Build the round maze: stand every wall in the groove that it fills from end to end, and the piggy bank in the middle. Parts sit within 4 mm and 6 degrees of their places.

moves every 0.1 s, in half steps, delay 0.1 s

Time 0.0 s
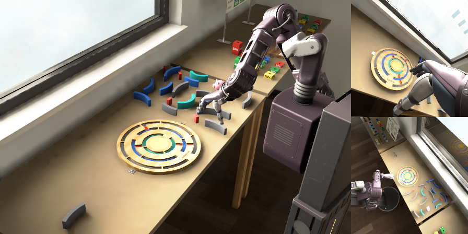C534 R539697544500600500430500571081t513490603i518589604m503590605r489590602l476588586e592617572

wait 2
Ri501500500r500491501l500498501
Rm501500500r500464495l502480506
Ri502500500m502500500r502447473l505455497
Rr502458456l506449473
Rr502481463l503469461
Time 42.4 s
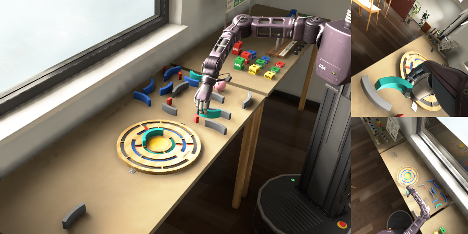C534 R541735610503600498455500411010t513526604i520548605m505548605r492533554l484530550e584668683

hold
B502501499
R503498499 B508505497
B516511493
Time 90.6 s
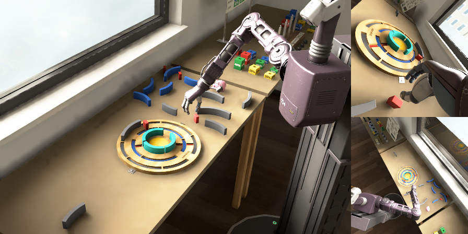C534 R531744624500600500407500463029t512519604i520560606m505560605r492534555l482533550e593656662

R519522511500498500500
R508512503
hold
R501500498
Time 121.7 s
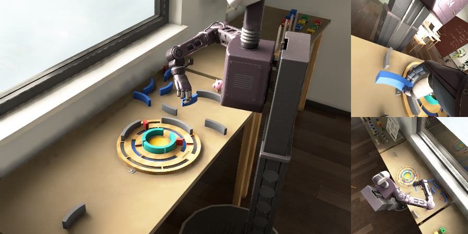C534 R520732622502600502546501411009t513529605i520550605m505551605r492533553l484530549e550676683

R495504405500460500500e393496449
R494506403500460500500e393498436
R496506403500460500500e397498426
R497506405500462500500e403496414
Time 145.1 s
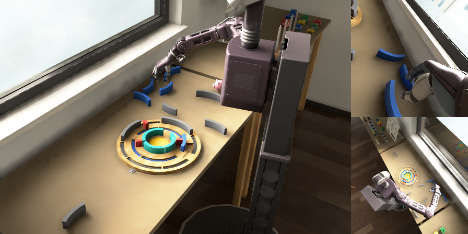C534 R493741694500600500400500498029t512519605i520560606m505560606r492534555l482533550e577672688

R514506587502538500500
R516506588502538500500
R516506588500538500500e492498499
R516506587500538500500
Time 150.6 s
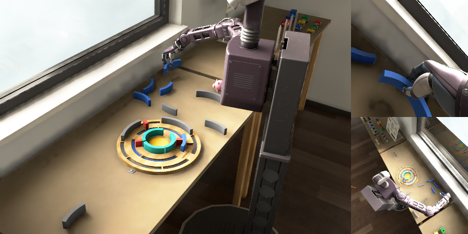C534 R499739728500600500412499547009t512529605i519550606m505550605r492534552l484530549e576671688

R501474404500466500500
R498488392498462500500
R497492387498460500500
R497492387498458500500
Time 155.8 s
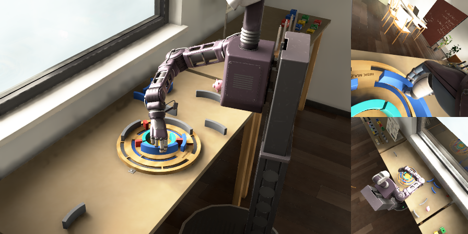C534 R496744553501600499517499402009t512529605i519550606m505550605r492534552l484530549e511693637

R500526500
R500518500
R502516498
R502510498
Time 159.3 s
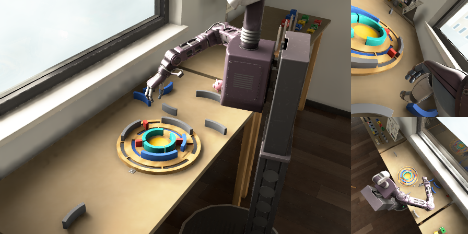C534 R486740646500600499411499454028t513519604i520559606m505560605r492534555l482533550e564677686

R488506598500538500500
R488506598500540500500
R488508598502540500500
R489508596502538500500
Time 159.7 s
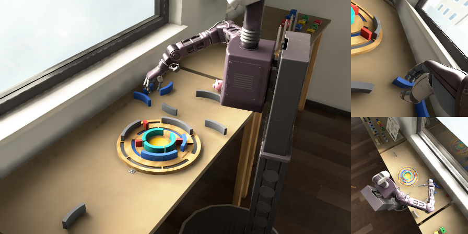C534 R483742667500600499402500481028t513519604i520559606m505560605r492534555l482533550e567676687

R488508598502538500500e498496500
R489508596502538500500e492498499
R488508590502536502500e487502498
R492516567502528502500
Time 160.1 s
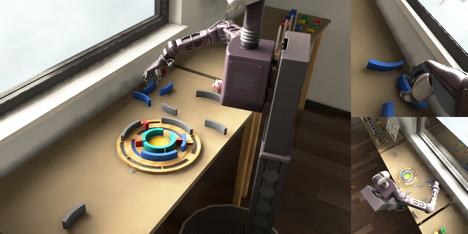C534 R481744688500600499400500508028t513519604i520559606m505560605r492534555l482533550e566676686

R495524542502518500500
R497518519500510500500
R497508507
hold
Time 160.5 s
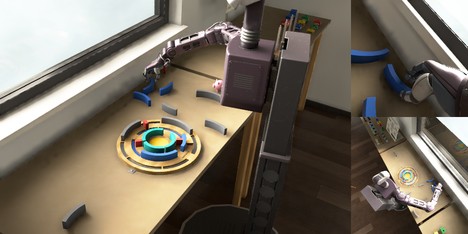C534 R480748696500600499402500520028t513519604i520559606m505560605r492534555l482533550e564678686

hold
hold
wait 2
R501498496
hold
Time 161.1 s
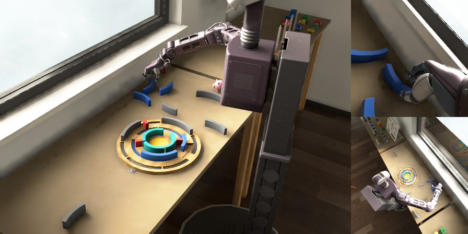C534 R479748696500600500402500520028t513519604i520559606m505560605r492534555l482533550e564678686

hold
hold
R500516498502498500500t500504500i500494499m500496500
R500532500
R500530498t500504500i500495500m500496500
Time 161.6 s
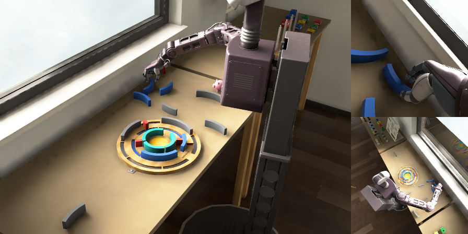C534 R480750696500600500402500519024t513521604i520556605m505558605r492534555l482533550e563679685

R500516498t500503500i500496500m500496500
R502506498t500503500i500496500m500496500
R502502498t500503500i500495500m500496500
Rt500504500i499496500m500496500
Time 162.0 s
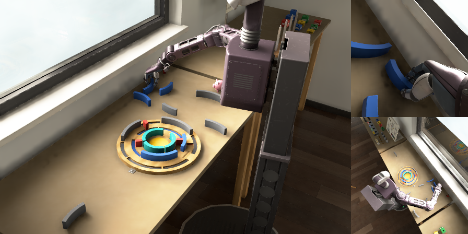C534 R479754697500600500402500519015t513524604i520551605m505553605r492534555l482533550e562681685

Rm500496500
Rt500499500i500501500m500496500
Rt500502499i500498499m500499499
Rt500509498i499495499m500498499r500500499l500500499
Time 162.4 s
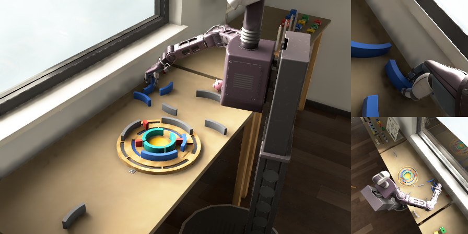C534 R479754697500600500402500519013t513524605i520550605m505549605r492534555l482533550e562681685

Ri499495499l501498499
Rm500498499
hold
Rt501507498l501499500
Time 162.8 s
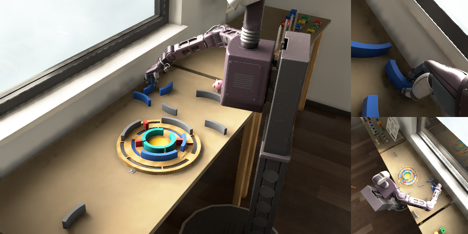C534 R479754697500600500402500519011t513526605i520549606m505550605r492534554l483531549e562681685

Rm500497499
Rl501499501
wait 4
R500498498500498500500
R499496496
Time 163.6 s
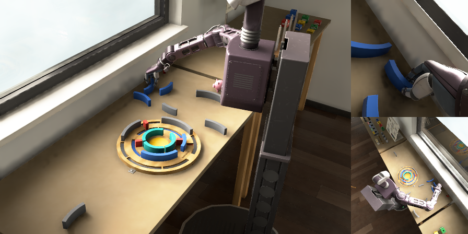C534 R479754697500600500402500519011t513526604i520549606m505550605r492534554l484530550e562681685

R499488496
R502478498
R502460498
R502448498
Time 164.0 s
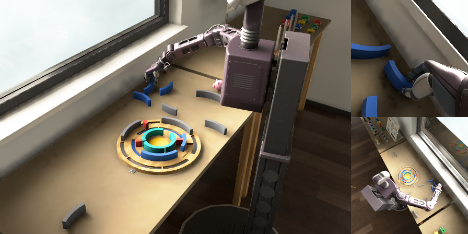C534 R479751697500600500402500518011t513526604i520549606m505550605r492534554l484530550e563679685

R500460498
hold
hold
hold
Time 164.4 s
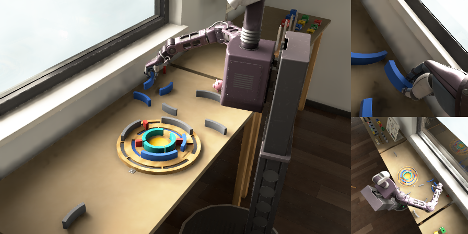C534 R479744697500600500402500518011t513526604i520549606m505550605r492534554l484530550e564677686

R505464481500494500500
R511436459500486500500
R520442431500476500500
R526468410498466500500
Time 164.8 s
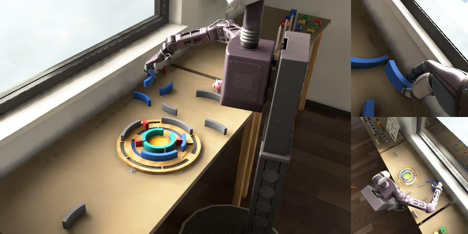C534 R481737691500600500401500512011t513526604i520549606m505550605r492534554l484530550e569673687

R528484397498462500500
R529488395498462500500
R529490393498460498500
R529492391498460498500
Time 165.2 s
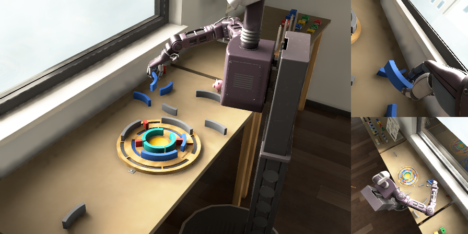C534 R486733671499600500401499485011t513526604i520549606m505550605r492534554l484530550e572672688

R529494393498460500500e496496501
R529496391498460500500
R529498393498460498500
R529502395498460498500
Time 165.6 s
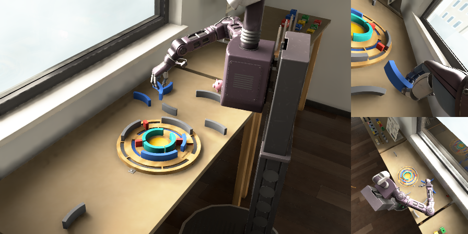C534 R492732649500600499409499458011t513526604i520549606m505550605r492534554l484530550e570672688

R529506393498460498500
R527508393498462500500
R529510393498460500500
R529512393498460498500
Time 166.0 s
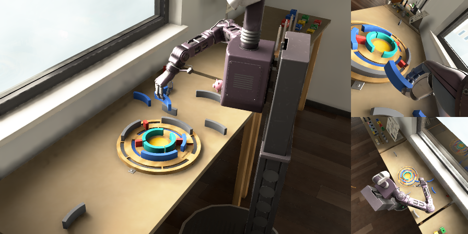C534 R498733627500600498425499434011t513526604i520549606m505550605r492534554l484530550e562677686

R528512397500462498500
R527512402500464498500e438524475
R521512425498472500500
R514510453498482500500
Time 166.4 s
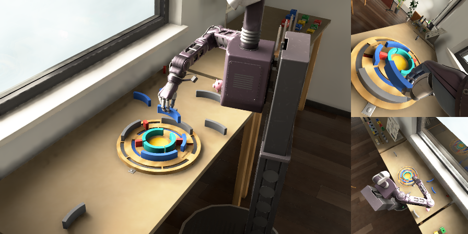C534 R504736606502600498445499416011t513526604i520549606m505550605r492534554l484530550e551682681

R508508476500492500500
R504504489
hold
hold
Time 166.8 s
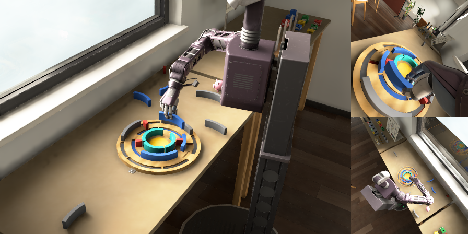C534 R505737602502600498450499414011t513526604i520549606m505550605r492534554l484530550e549684680

R500498498500498500500
hold
hold
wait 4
R500514498498500500500
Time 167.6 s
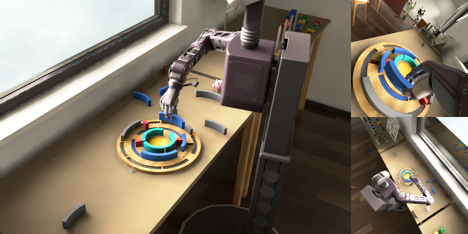C534 R505737602502600498451499413011t513526604i520549606m505550605r492534554l484530550e548684680

R500530500
R502546500498500500500
R502552498
R502542498
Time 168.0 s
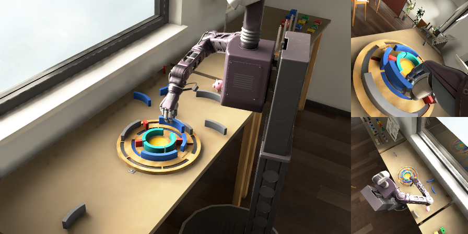C534 R505746602502600496451498413011t513526604i520549606m505550605r492534554l484530550e550688679

R500528498
R500518498
R500516498
R500510498
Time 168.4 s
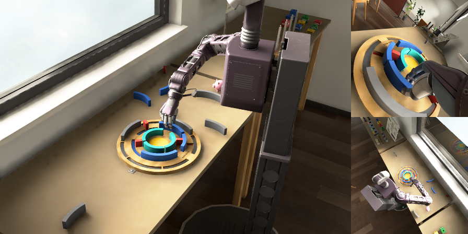C534 R505751602502600496451498413011t513526604i520549606m505550605r492534554l484530550e550690678

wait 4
R502502498t500504499i500498499m500499499
Rt499500500i500499500m500499500
Rt500498500i500502500m500502500
R500496498t500496500i500504500m500504500
R500472498t501492500i500511500m500510500l500501500
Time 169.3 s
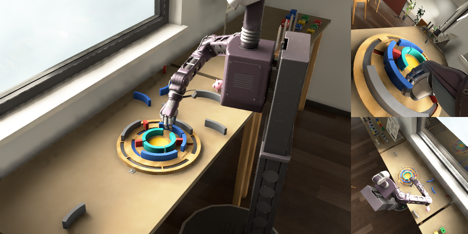C534 R505751602502600496451498413014t512524605i520550606m505551605r492534554l484530550e550690677

R500450500500502500500t500494500i500510500m500508500r500500501
R499458508500506500500t500497500i500506500l499501500
R499480518500514500500
R496490535502524500500l500501500
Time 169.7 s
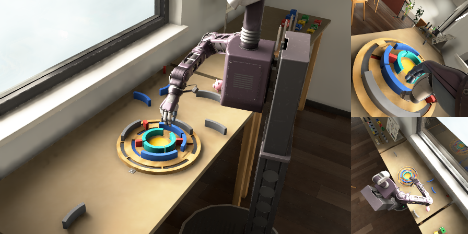C534 R505744603502600496448498415029t512518605i520560606m505559605r492534555l483531550e552687680

R495492548502532500500l500501500
R496492554500536500500l500501500
R496492556500536500500l500501500
R494490558502536500500l500501500
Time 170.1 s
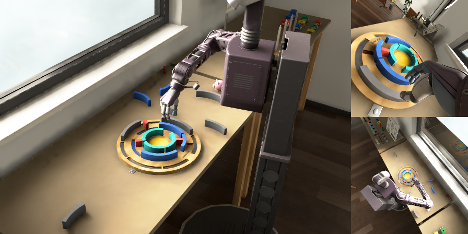C534 R504742614501600496430498429029t512518605i520560606m505560605r492534555l483532550e561684683

R494492556502538500500
R492492556502538500500
R494494556500538500500
R494496558502538500500
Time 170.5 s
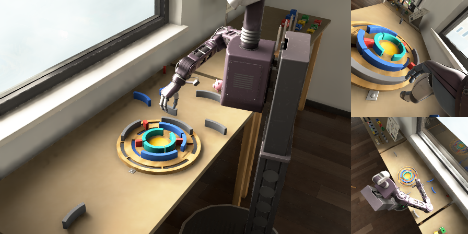C534 R502740626500600497413499450029t512518605i520560606m505560605r492534555l482532550e569681686

R494496556502538500500
R494496556502538500500
R494498556502536502500
R494498556502536502500
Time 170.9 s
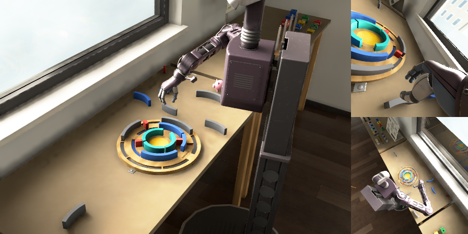C534 R501740638500600497403499476029t512518605i520560606m505560605r492534555l482532550e575679687

R494500554502538500500
R494500556502538500500
R494502556500538500500
R494504556500536500500
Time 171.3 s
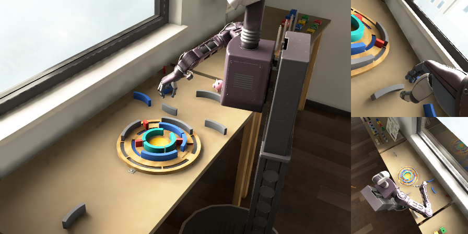C534 R500740651499600498400499503029t512518605i520560606m505560605r492534555l482532550e578677687

R494504556502536500500
R494504556502538498500e500494502
R494506556502538498500e498494502
R492506556502538500500
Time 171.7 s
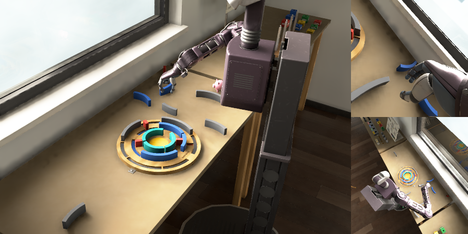C534 R499741663499600498405500530029t512518605i520560606m505560605r492534555l482532550e579676687

R492506556502536500500
R494508554502536500500
R494508554500538500500
R494510556500538500500
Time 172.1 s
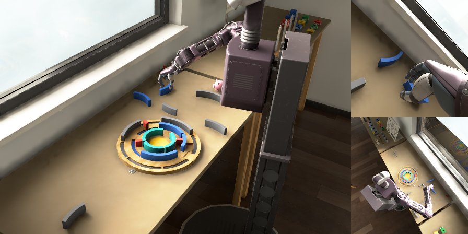C534 R498743675499600499416500554029t512518605i520560606m505560605r492534555l482532550e577677687

R495510552502534500500
R497518539502526500500
R496524523502518500500
R498518511
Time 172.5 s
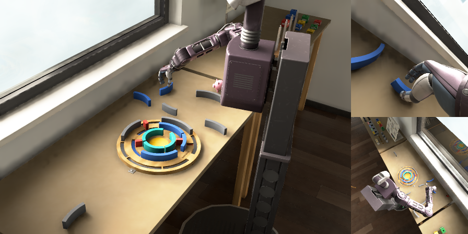C534 R497746685500600499430500571029t512518605i520560606m505560605r492534555l482532550e575680686

R498508502
R500502500500500500500
hold
hold
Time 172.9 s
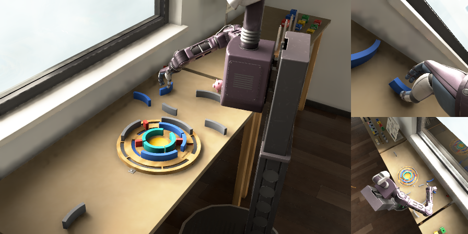C534 R497748686500600500432500573029t512518605i520560606m505560605r492534555l482532550e575680686

R500516498500502500500t500505500i500493500m500495500
R500532498502504498500
R502530498t500505500i500493499m500495500
R499516496t500505500i500493499m500495500
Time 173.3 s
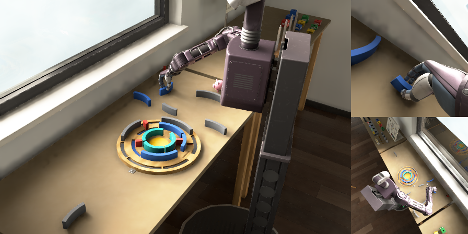C534 R497753686501600500433500574018t513523605i520553606m505555605r492534555l482532550e573683685

R500506498t500504500i500494500m500495500
Rt500505500m500495500
Rt500500499i499501500m500495500
Rt500504499i499497499m500499499
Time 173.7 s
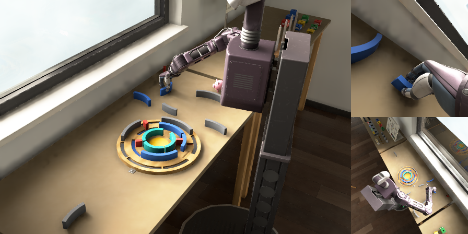C534 R497753686501600500433500574012t512525605i520549606m505550606r492534555l482532550e573683685

Rt501510497i499494498m500497498r499500499l500501499
Rt502516495i499492497m499495497r499500497l500500498
Rt502516495i499492497m499494497
Rl502498499
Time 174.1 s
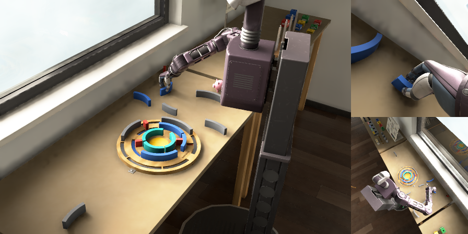C534 R497754686501600500433500574010t512527604i520548605m505550605r491534553l482532548e573683685

hold
Rm500494497
Rl501499501
hold
Ri498492497
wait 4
R502498498500500502500
R502496498
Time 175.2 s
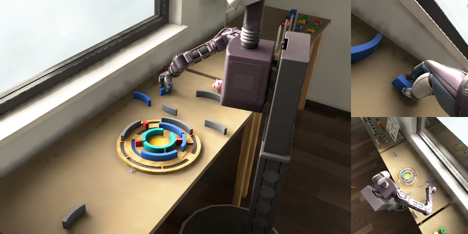C534 R497754686501600500433500574010t512527604i520548605m505550605r491534553l484530549e573683685

R500488498
R500478498
R500460498
R500448498
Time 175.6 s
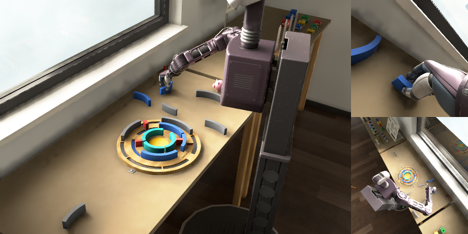C534 R497751686500600500433500574010t512527604i520548605m505550605r491534553l484530549e574682686

R500460498
hold
hold
hold
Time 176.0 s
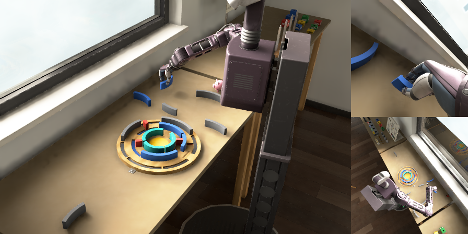C534 R497744686500600500433500574010t512527604i520548605m505550605r491534553l484530549e575679686

hold
R498468490500494500500
R497442482500486500500
R497450472500474500500
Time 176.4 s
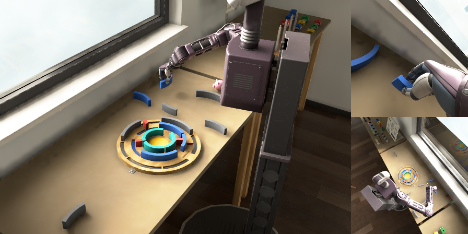C534 R496739684500600500430500571010t512527604i520548605m505550605r491534553l484530549e576677687

R495476464500466500500
R494490458500462500500
R494494456500460500500
R494494456500460500500
